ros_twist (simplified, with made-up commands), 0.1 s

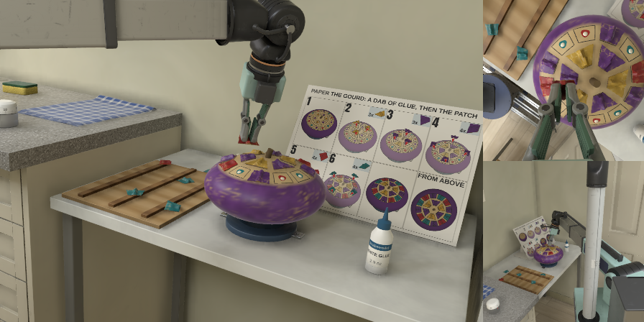R 722 378 1002, -12 30 -94, 98 17 -7, 6. Base. Camera 683 -514 1215, 3 96 -29, 100 -1 8

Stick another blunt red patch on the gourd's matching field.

twist: {linear: {x: 0.154, y: -0.158, z: -0.083}, angular: {x: 0.20, y: -0.13, z: 0.25}}
gripper: {position: 0.000}
cmd_vel: {linear: {x: 0.000, y: 0.000}, angular: {z: 0.00}}
